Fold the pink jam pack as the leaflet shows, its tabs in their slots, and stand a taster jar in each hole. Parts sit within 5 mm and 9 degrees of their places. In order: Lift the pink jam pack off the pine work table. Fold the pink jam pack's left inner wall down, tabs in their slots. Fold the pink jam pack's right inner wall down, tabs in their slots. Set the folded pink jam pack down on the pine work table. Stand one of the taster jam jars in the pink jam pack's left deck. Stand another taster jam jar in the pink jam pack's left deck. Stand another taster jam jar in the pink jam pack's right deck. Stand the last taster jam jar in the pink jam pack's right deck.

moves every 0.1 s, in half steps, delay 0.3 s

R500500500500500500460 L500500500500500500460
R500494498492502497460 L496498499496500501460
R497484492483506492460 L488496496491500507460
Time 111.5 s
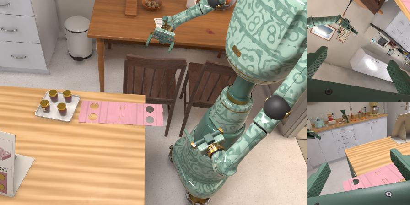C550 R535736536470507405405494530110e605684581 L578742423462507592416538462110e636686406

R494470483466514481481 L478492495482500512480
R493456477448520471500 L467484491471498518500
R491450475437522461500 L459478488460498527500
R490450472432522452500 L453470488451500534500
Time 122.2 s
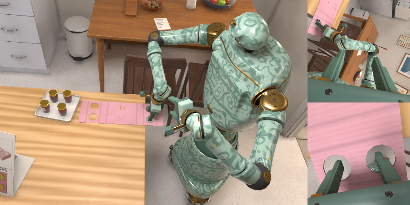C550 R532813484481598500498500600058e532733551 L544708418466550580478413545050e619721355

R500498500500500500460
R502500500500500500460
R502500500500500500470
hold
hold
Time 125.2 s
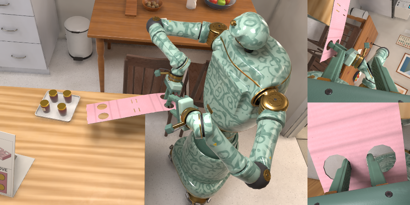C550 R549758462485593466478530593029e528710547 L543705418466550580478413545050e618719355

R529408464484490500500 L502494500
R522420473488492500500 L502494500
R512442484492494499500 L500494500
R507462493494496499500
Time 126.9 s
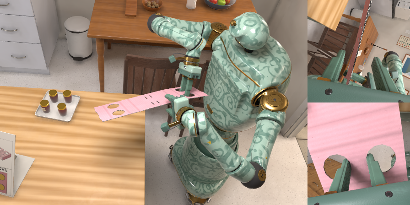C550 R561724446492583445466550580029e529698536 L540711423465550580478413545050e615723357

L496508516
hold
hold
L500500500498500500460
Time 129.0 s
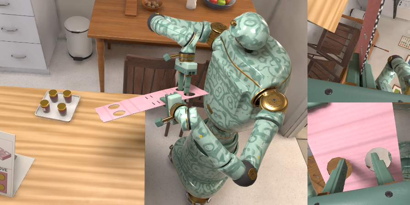C550 R559721449503586449468550581044e528699539 L536718433465550579479413545002e611727361

R428502522523532439500 L526498518510506517500
R429498520521534438500 L526498518510506516500
R431490519521536438500 L524498517510504516500
R431486517518538440500 L524498519510504517500
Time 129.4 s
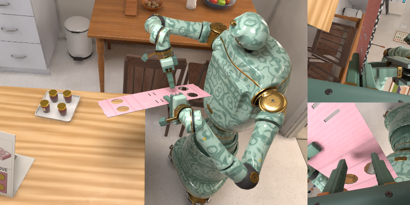C550 R545719455537584460502542591044e528703542 L540718436463541583490409540002e615733360

R433482515516540442500 L524500519510506517500
R434478513514540441500 L524500519510506517500
R436474511512542441500 L524498519510506517500
R438470508512542443500 L524498519508504517500
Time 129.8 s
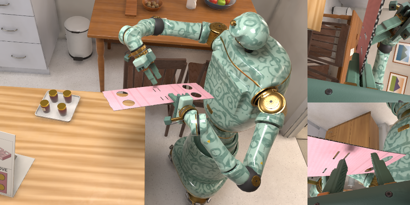C550 R531718458560569460536522591044e528706541 L545718439461532586501406535002e619739361

R439466506510544443500 L522500519508504517500
R441460502506546444500 L522500519510506516500
R443458500504548444500 L522500519510506516500
R444454498501548446500 L522498519510504517500
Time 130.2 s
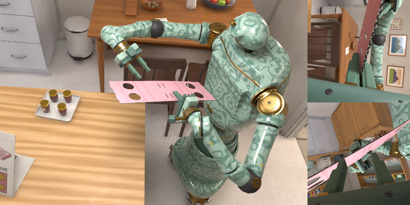C550 R515712461571542443567486573044e528709540 L550718443461520590516405528002e623746363

R446452497499548447500 L522498519508504517500
R450452495499546449500 L520498519508506515500
R460458497498540457500 L518500517508506513500
R472470496498530471500 L513500512507502509500
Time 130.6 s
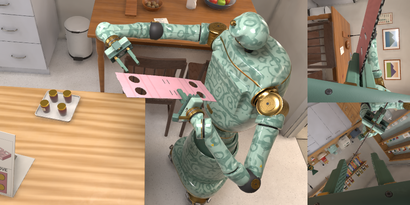C550 R503704461560517422575453547044e528714543 L554718447462509592529407521002e626753366

R484482496498518484500 L507498507503500506500
R494490497
hold
hold
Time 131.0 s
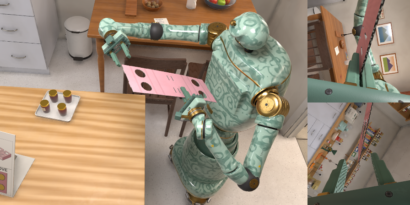C550 R494696460540503408568432528044e529719549 L557718450465501594538409515002e628759370

hold
R510498489
R518496474
R527494453
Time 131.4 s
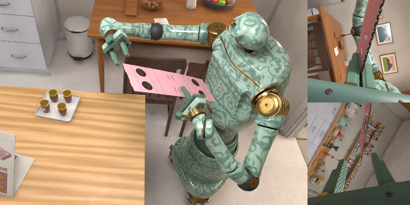C550 R493695460535500406566429524044e529720550 L558718451465500594540409515002e629759370

R530494442
R525496447
R517498464498500500460
R508498483498500500460
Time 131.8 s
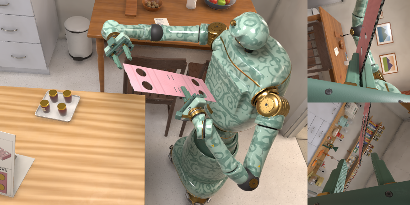C550 R497694453535500406566429525044e529721548 L558718451465500594539409515002e629759370

R503498494500500500460
R502498500500502500485
hold
hold
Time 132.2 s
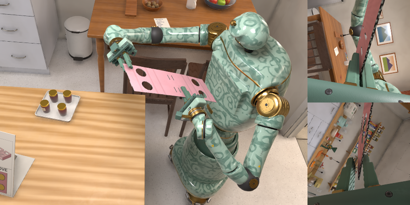C550 R500694446536500407566429525004e529721544 L558718451464500593539409515002e629759370

R500500500499500504500
R498500498496500514500 L500498500500502498500
R496500497490500527500 L498498498503502496500
R496500499481500550500 L494498497503502494500
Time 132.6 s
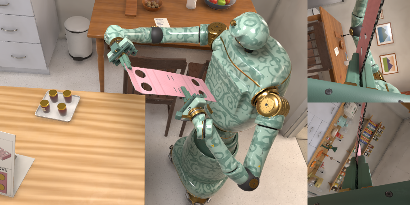C550 R500694446535500406566429525001e529721544 L558718451464500593539409515002e629759370

R498498500474500569500 L492498497503502490500
R500498502471502581500 L490498497504502488500
R504498503470502587500 L490498497503502490500
R508496503468500588500 L490496499503500490500
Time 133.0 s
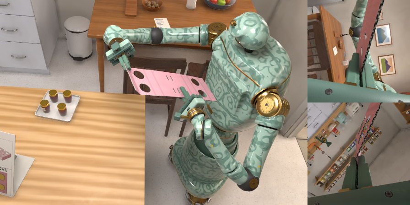C550 R499694446535500406578446530001e529722543 L557718450464500593536408514002e628759370

R510498503468500586500 L490498499503500490500
R512498504468502588500 L490498497503500490500
R514500504468502588500 L490498497503500492500
R518500504468500588500 L490496497503500492500
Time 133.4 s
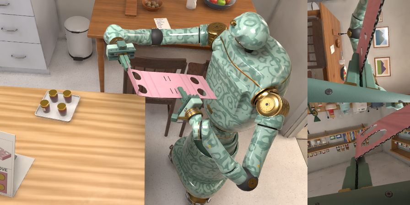C550 R500693446535500406592516535001e529723542 L554717449465500594528404510002e626758369

R520502505470500587500 L490496497503500492500
R525500508468500586500e507524507 L488496498503500492500
R531500508468500586500e509528509 L488496498503498492500
R539500511468500586500e510530516 L488496498503498492500
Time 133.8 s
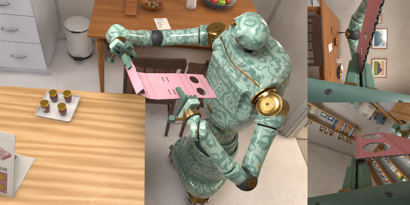C550 R502694447535500406568569525001e530726543 L553717449465500594522403508002e625756369

R543502512468502586500 L488496496503500492500
R544506514468502586500 L488496496503500492500
R544510514468502586500 L490496499503498492500
R542516514468500586500 L490496499503498492500
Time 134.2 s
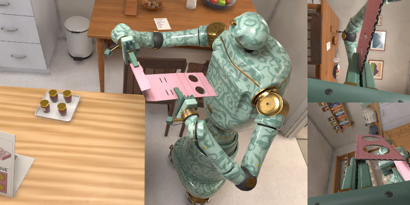C550 R509693450535500406504600501001e531731546 L550717448465500594515401506002e624755369

R542522514468500588500 L490498499503498490500
R541530514466500586500 L490500497503500490500
R539536513466500586500 L488498496503500490500
R533540511468500582500 L490498499503500490500
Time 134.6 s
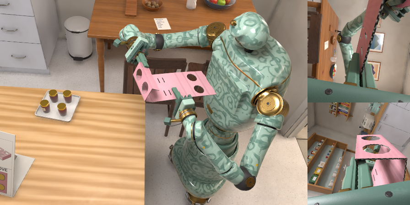C550 R518696453535501406444580479001e534737551 L548716447465500594509400503002e622754368

R527540508471500577500 L492498499503500490500
R520532505478500560500 L494498499
R512522502485500538500 L494498499503500496500
R506512501493500519500
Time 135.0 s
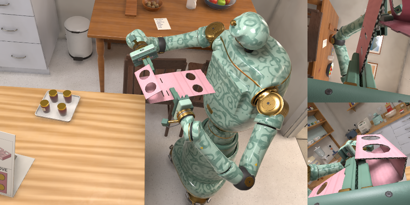C550 R524703455535500406412533467001e539745555 L546716446465500594503400502002e621753368

hold
hold
hold
R504508499
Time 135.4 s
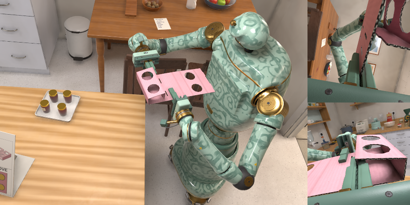C550 R527709456534500406406500466001e541749557 L545716446465500594500400500002e620752368

R506518499
R504518501
R502514500 L502498502
R504508501
R508504501
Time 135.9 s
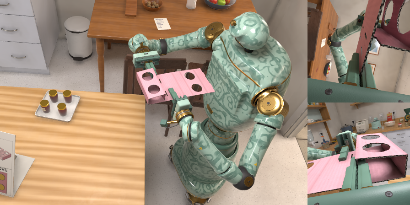C550 R527711456535500406406500465001e542751558 L545716446465500594500400500002e620752368

R512502502
R512502502
hold
hold
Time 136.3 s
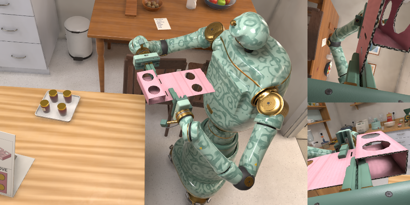C550 R528712457534499406406500466001e543752558 L545716446466501594499400501002e620752368

hold
R500500498
R498498498500498500514
R498498498500498500511
hold
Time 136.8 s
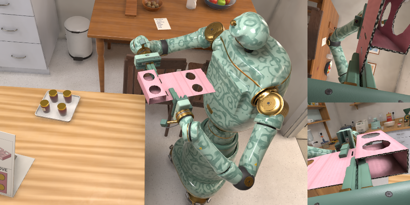C550 R529712457534500406406500466001e544752559 L545716446466501594500400501002e620752368

hold
hold
R496498512
R491498525e507502511
